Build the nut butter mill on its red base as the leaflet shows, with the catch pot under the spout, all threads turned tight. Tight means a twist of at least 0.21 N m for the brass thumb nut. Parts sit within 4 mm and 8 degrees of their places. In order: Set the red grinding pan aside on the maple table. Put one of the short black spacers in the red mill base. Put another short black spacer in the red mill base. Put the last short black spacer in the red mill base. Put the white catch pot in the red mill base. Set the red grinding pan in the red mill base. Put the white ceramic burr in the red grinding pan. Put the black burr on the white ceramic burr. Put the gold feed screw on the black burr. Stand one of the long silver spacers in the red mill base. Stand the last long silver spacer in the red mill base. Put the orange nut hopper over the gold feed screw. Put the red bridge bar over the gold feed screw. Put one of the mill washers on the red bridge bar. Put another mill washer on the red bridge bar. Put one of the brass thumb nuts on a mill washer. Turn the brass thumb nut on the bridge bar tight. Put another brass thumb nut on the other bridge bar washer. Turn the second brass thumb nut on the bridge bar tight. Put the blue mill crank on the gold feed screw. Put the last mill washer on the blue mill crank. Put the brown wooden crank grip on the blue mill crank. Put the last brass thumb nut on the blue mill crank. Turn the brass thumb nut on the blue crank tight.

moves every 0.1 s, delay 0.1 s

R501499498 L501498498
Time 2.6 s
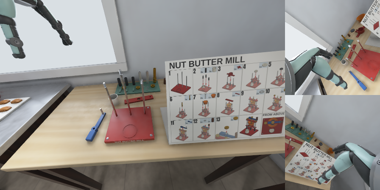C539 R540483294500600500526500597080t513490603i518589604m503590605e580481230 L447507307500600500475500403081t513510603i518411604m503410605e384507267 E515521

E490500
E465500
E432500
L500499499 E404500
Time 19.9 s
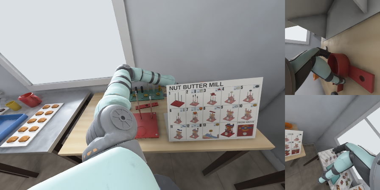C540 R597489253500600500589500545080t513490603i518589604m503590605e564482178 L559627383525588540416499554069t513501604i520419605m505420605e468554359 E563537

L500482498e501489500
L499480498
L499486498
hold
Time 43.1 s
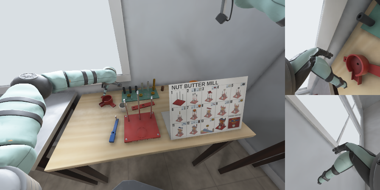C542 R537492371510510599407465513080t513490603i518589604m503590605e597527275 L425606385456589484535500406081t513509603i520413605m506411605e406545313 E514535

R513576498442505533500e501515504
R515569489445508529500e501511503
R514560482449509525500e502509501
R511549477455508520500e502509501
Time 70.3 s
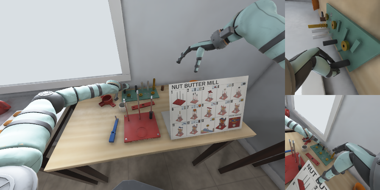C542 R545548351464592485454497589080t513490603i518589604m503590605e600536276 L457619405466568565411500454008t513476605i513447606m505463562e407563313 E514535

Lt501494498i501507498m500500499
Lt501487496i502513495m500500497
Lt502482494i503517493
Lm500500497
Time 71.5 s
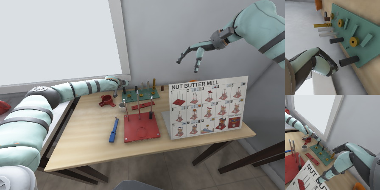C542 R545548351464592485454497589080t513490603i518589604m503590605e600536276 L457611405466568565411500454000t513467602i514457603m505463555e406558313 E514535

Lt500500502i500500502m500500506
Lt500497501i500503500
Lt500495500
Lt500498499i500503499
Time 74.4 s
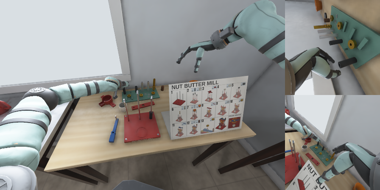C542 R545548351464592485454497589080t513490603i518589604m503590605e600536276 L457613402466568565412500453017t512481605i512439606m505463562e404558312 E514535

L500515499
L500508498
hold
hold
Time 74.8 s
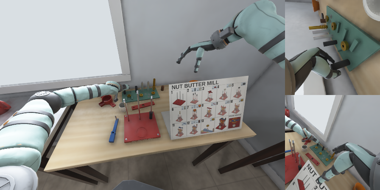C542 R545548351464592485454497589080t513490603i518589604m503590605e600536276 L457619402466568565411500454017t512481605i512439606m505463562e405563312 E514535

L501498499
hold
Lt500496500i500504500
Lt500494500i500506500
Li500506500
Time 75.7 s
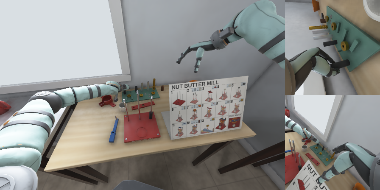C542 R545548351464592485454497589080t513490603i518589604m503590605e600536276 L457619402466568565411500454008t512475605i513447606m505463562e405563312 E514535

Lt502486495i503514494m500500497
L500498498t502480493i503518493
L500494498t502481493i502516493m500500497
L500490499i503517493m500500497
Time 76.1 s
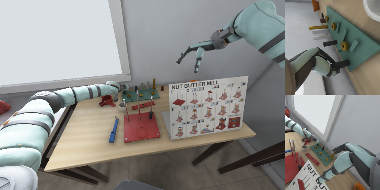C542 R545548351464592485454497589080t513490603i518589604m503590605e600536276 L457619402466568565411500454006t513474605i514449605m505463560e405563312 E514535

L500486499
L500484498m500500497
L500484498
L500487499
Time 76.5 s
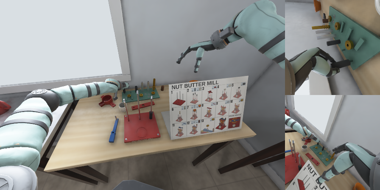C542 R545548351464592485454497589080t513490603i518589604m503590605e600536276 L457614402466568565411500454005t513473604i516448605m505463557e404560312 E514535

L501492499i500518493m500500498
hold
Lt505483494m500500498
L500498498
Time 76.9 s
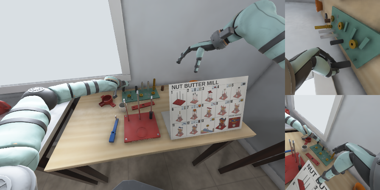C542 R545548351464592485454497589080t513490603i518589604m503590605e600536276 L457611402466568565411500454005t511473604i515448606m505463554e404558312 E514535

L500496497
L502490492501499500500
L504482486501498499500
L507474479501496498500
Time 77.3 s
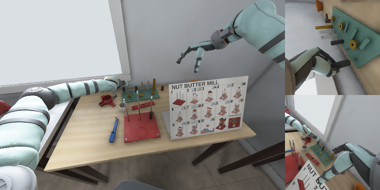C542 R545548351464592485454497589080t513490603i518589604m503590605e600536276 L457609401466568565411500453005t513474604i515448605m505463553e403557311 E514535

L509466473501495498500e491485495
L510461468501495498500e490481494
L511459466502495498500e493481495
L511457466502494498500
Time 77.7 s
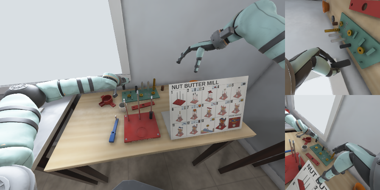C542 R545548351464592485454497589080t513490603i518589604m503590605e600536276 L461594388464568564415504447005t514474604i515448605m505463553e397549308 E514535

L511456466501494498500
L511458465501494498500
L512458465502494498500
L514459464502494498500
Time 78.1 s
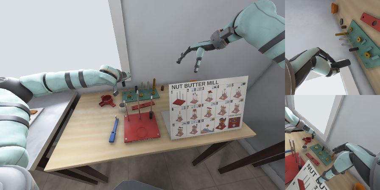C542 R545548351464592485454497589080t513490603i518589604m503590605e600536276 L465578376461567563420508441005t514474604i515448605m505463553e395543306 E514535

L516461463501494497500
L521465461501494497500t504482493m500499499
L525470460501494498500
Re498501502 L530477459502494498500e534477514
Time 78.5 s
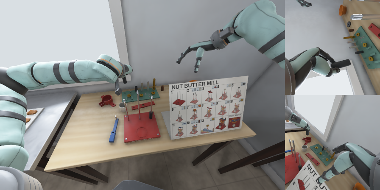C542 R545548351464592485454497589080t513490603i518589604m503590605e600536276 L472562360459568561425513435005t514474604i515448606m505463553e399535308 E514535

L533483459502494498500
L532487462501495498500
L527491467501495499500t501483494
L517500479
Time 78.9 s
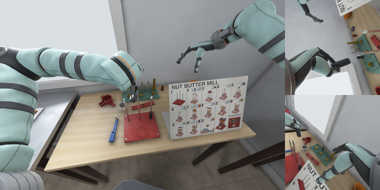C542 R545548351464592485454497589080t513490603i518589604m503590605e600536276 L485554343456567559432518429006t516473604i515448606m505462552e415524313 E514535

L508508490500499499500
L502507496
hold
hold
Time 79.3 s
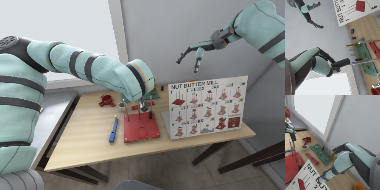C542 R545548351464592485454497589080t513490603i518589604m503590605e600536276 L490556337455567559434519427006t516473604i515448606m505462552e423520314 E514535

hold
L500499498
hold
hold
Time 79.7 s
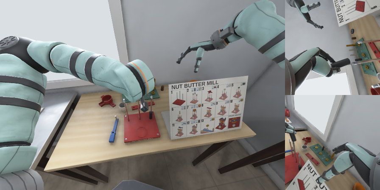C542 R545548351464592485454497589080t513490603i518589604m503590605e600536276 L490556337455567558434519427006t516473604i515448606m505462552e423520314 E514535

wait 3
L498499499
hold
hold
L500498498
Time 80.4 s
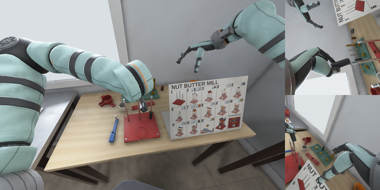C542 R545548351464592485454497589080t513490603i518589604m503590605e600536276 L489557337455567558434519427006t516473604i515448606m505462552e422521314 E514535

hold
L500498499499500501500t500483494
L500498499498500504500
L500498499497500506500
L500498499495500508500
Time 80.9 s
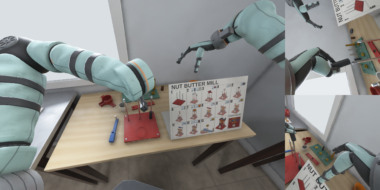C542 R545548351464592485454497589080t513490603i518589604m503590605e600536276 L489556337452567557433514427006t515473604i515448606m505462552e423520314 E514535

L500497499495500508500
L500497498496500506500
L500498498498500504500
hold
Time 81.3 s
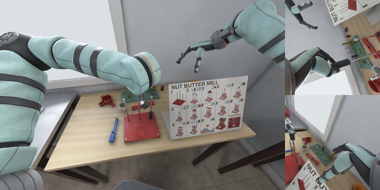C542 R545548351464592485454497589080t513490603i518589604m503590605e600536276 L489556337446565553432503427006t514473604i515448606m505462552e426518314 E514535

hold
L499498499
hold
hold
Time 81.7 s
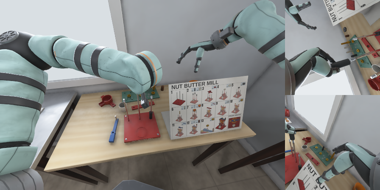C542 R545548351464592485454497589080t513490603i518589604m503590605e600536276 L489556337445565553432502427006t514473604i515448606m505462552e426518314 E514535

L500499499500500498500
L500499500499500497500
L499500500
L499501499500500499500
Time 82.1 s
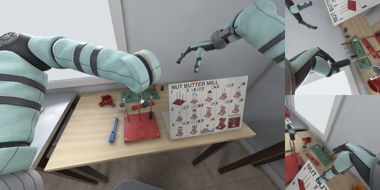C542 R545548351464592485454497589080t513490603i518589604m503590605e600536276 L489556338447567552432503427006t514473604i515448606m505462552e425519314 E514535

L500502499
L500503499
L499503498
L499502498
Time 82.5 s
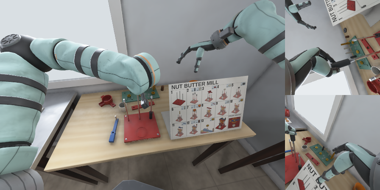C542 R545548351464592485454497589080t513490603i518589604m503590605e600536276 L489558338447567552432503427006t514473604i515448606m505462552e425520314 E514535

L500501499
L500500499
hold
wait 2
L499509498
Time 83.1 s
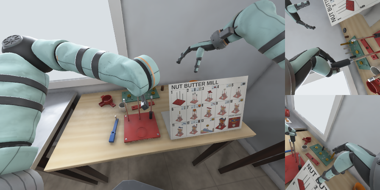C542 R545548351464592485454497589080t513490603i518589604m503590605e600536276 L489559338447567552432503427006t514473604i515448606m505462552e425520314 E514535

L500520498
L500529499501500500500
L499535499
L499537498e505527509
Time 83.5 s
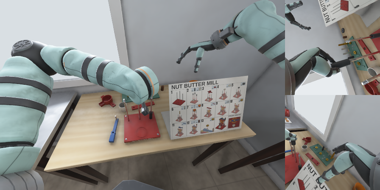C542 R545548351464592485454497589080t513490603i518589604m503590605e600536276 L489567338447566552432504427006t514473604i515448606m505462552e426524316 E514535

L500537498500500501500e506527509
L500537499e508527507
L500537499501500500500e507528506
L499537498501500500500e506529505
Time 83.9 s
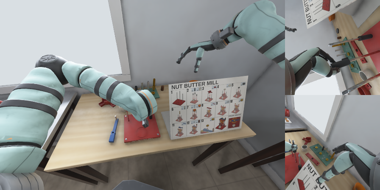C542 R545548351464592485454497589080t513490603i518589604m503590605e600536276 L489584338446566553432503426006t514473604i515448606m505462552e429535320 E514535

L499537498
L499537498
L500536498500500500500
L500534498
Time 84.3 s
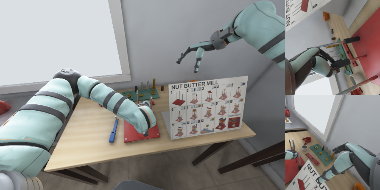C542 R545548351464592485454497589080t513490603i518589604m503590605e600536276 L489601338446565553432504426006t514473604i515448606m505462552e432547321 E514535

L499532499501500501500
L499524498
L500514498
L500506499
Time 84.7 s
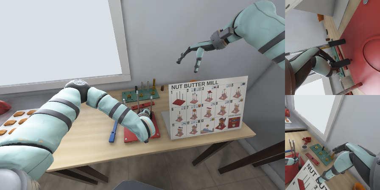C542 R545548351464592485454497589080t513490603i518589604m503590605e600536276 L489615338445564554433504426006t514473604i515448606m505462552e434557321 E514535

L499501499
hold
hold
Lt502487496i501514495
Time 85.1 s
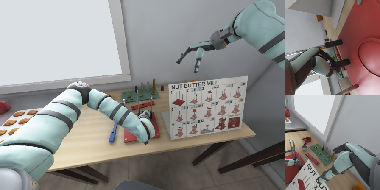C542 R545548351464592485454497589080t513490603i518589604m503590605e600536276 L489617338445564554433504426006t514473604i515448606m505462552e434559321 E514535

Lt501496499i500505499
Lt500501500i500499500
Li500499500
Lt500502500i501498500
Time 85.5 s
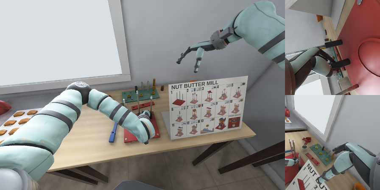C542 R545548351464592485454497589080t513490603i518589604m503590605e600536276 L489617338445564554433504426008t515475604i514446606m505462552e434559321 E514535

Lt500502500
Lt499506500i500494500m500500502
Lt499505500i499495499m500501505
Li498496499
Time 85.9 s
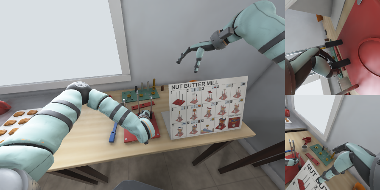C542 R545548351464592485454497589080t513490603i518589604m503590605e600536276 L489617338445564554433504426014t514479604i515443606m505462553e434559321 E514535

Lt499501500m500500505
Lm500500505
hold
Lm500501503
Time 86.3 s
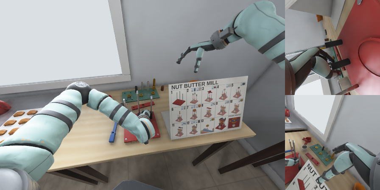C542 R545548351464592485454497589080t513490603i518589604m503590605e600536276 L489617338445564554433504426017t513481604i513440605m505463560e434559321 E514535

Lm500500501
Lm500500501
L501497498
L506492493
L511485488
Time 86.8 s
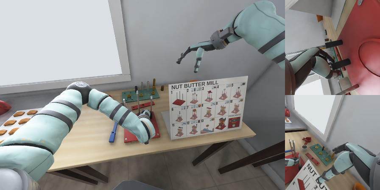C542 R545548351464592485454497589080t513490603i518589604m503590605e600536276 L490617337445564553433503426016t513481604i513440605m505463562e434559321 E514535

L514474485e515486503
L515463484e519477502
L509453489500500500500e510467501
L503446495
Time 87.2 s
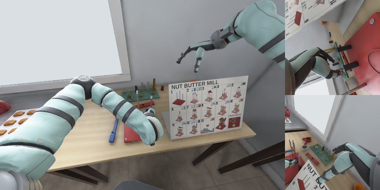C542 R545548351464592485454497589080t513490603i518589604m503590605e600536276 L495604331445564554432504426016t513481604i513440605m505463562e440553322 E514535

L500443499
L499443500
L498444501500499499500e488467493
L498445505500498498500e486474493
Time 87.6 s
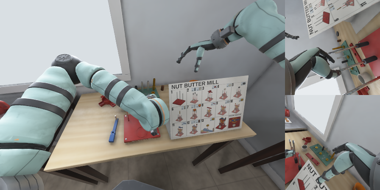C542 R545548351464592485454497589080t513490603i518589604m503590605e600536276 L496579331446565553432504426016t513481604i513440605m505463562e439534320 E514535

L496455516499495493500e480488495
L492469527497491488500e476506499
L490486534497490485500
L489500536497490484500
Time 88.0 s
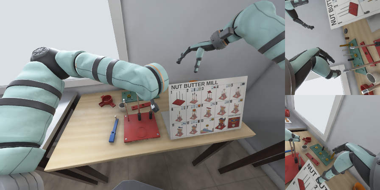C542 R545548352464592485454497589080t513490603i518589604m503590605e600537276 L494564340450573546441509420016t513481604i513440605m505463562e431528319 E514535

L489507535497490485500
L490511534497490485500
L491513533497489484500
L491515532497489484500
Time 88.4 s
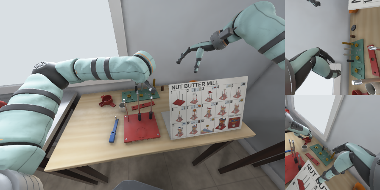C542 R545548351464592485454497589080t513490603i518589604m503590605e600537276 L490568355463586534457516411016t513481604i513440605m505463562e423538319 E514535

L491516532498490484500
L492517532498490484500
L492519530497490484500
L492521529497490484500
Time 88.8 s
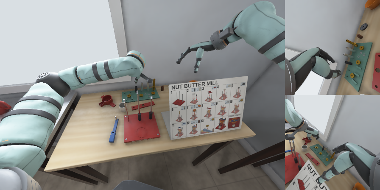C542 R545548351464592485454497589080t513490603i518589604m503590605e600537276 L487576370480595524477519405016t513481604i513440605m505463562e419547319 E514535

L493522529497490484500
L494523528497490484500
L494523527497490484500
L494524528497490485500
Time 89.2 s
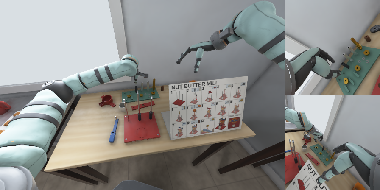C542 R545548351464592485454497589080t513490603i518589604m503590605e600537276 L485586383500599517496517402016t513481604i513440605m505463562e417555318 E514535

L494524528497490484500
L494525527497489484500
L494525527497489484500
L495524526497490484500
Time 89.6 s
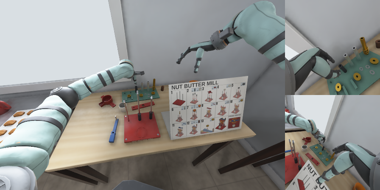C542 R545548351464592485454497589080t513490603i518589604m503590605e600537276 L482598397523596512517508402016t513481604i513440605m505463562e420564318 E514535

L495523524498491485500
L496521521498491487500
L498519513499494492500
L500516505500497496500
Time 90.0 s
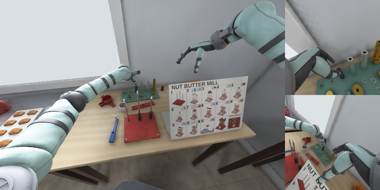C542 R545548351464592485454497589080t513490603i518589604m503590605e600536276 L481607407539591512530500405016t513481604i513440605m505463562e425569318 E514535

L501509500
L501502499
hold
L500499498
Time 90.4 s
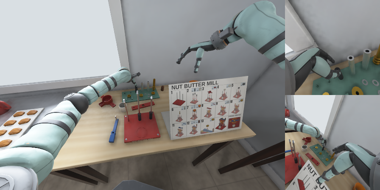C542 R545548351464592485454497589080t513490603i518589604m503590605e600537276 L481610407540591513531500405016t513481604i513440605m505463562e426570318 E514535

hold
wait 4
L500497498
hold
hold
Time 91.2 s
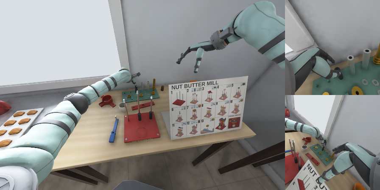C542 R545548351464592485454497589080t513490603i518589604m503590605e600537276 L481610407540591513531500405016t513481604i513440605m505463562e426571318 E514535

hold
L500507497
L499516497
L499519497
L499515498
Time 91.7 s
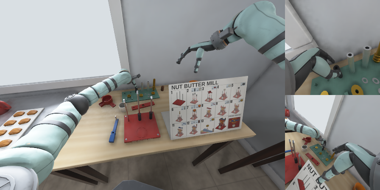C542 R545548351464592485454497589080t513490603i518589604m503590605e600537276 L481614407540591513531500405016t513481604i513440605m505463562e426572318 E514535

L500508498
hold
hold
hold
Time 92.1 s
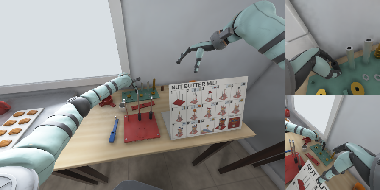C542 R545548351464592485454497589080t513490603i518589604m503590605e600537276 L480619407540591513531500405016t513481604i513440605m505463562e427575317 E514535

Lt500495500i500504500
hold
hold
Lt500496500i500504500
Li500504500
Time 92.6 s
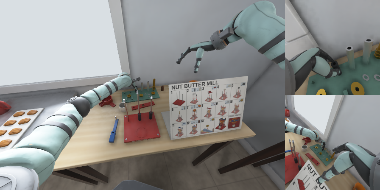C542 R545548351464592485454497589080t513490603i518589604m503590605e600537276 L480619407540591513531500405010t513476604i513443605m505463562e427574317 E514535

Lt500496500i500504500
Lt500498499i500502499
Lt500492497i501508497m500500499
Lt501485495i502514495m500500497
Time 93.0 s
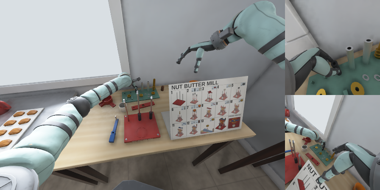C542 R545548351464592485454497589080t513490603i518589604m503590605e600537276 L480619407540591513531500405008t513475605i513445605m505463562e427574317 E514535

Lt501483494i502515495
L500496498t502484495m500500497
L500492498m500500497
L500488499
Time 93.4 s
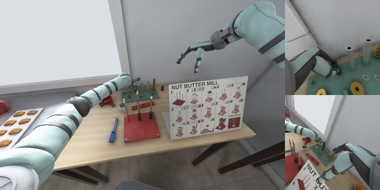C542 R545548351464592485454497589080t513490603i518589604m503590605e600537276 L480618407540591513531500405005t512473604i513447605m505463559e427574317 E514535

L500485499m500500497
L500484498
L500485498
L500489498i503515495m500500498
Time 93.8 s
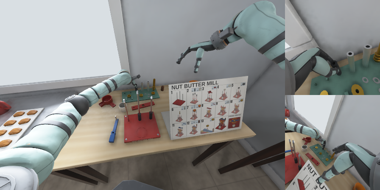C542 R545548351464592485454497589080t513490603i518589604m503590605e600536276 L481613407540591513531500405005t513472604i513447605m505463556e426572317 E514535

hold
hold
Lm500499498
hold
